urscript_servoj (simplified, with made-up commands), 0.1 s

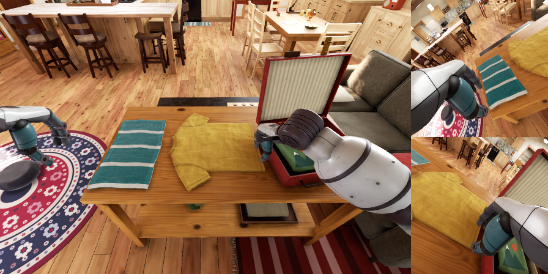R joints 52 50 -37 124 32 -84 48, 645 -221 921, 0 0 -100, 100 2 0, 48, tips 22 23 154, 30 92 155, 6 92 154. L joints 13 72 24 140 62 -87 43, 504 402 1096, 0 1 -100, -100 -6 0, 49, tips 22 -22 153, 30 -92 155, 6 -92 154. Torso joints 483. Base. Head 0 45. Camera 195 0 1449, 71 0 -71, 0 -100 0
right: servoj([0.9135, 0.8669, -0.6452, 2.1725, 0.5643, -1.4647, 0.8415])
right: rq_move(151)
right: set_thumb([0.022, 0.023, 0.154])
right: set_index([0.030, 0.092, 0.155])
right: set_middle([0.006, 0.092, 0.154])
left: servoj([0.2279, 1.2509, 0.4223, 2.4361, 1.0804, -1.5100, 0.7419])
left: rq_move(149)
left: set_thumb([0.022, -0.022, 0.153])
left: set_index([0.030, -0.092, 0.155])
left: set_middle([0.006, -0.092, 0.154])
set_torso([0.483])
set_base([0.000, 0.000, 0.0000])
set_head([-0.0017, 0.7854])

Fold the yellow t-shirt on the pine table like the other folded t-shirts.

right: servoj([0.9075, 0.8683, -0.6449, 2.1724, 0.5605, -1.4582, 0.8424])
right: rq_move(169)
right: set_thumb([0.022, 0.024, 0.154])
right: set_index([0.030, 0.091, 0.155])
right: set_middle([0.006, 0.091, 0.154])
left: servoj([0.2801, 1.3093, 0.3021, 2.4576, 1.0458, -1.4571, 0.8451])
left: rq_move(164)
left: set_thumb([0.022, -0.030, 0.152])
left: set_index([0.030, -0.086, 0.154])
left: set_middle([0.006, -0.089, 0.153])
set_base([0.000, 0.000, 0.0002])
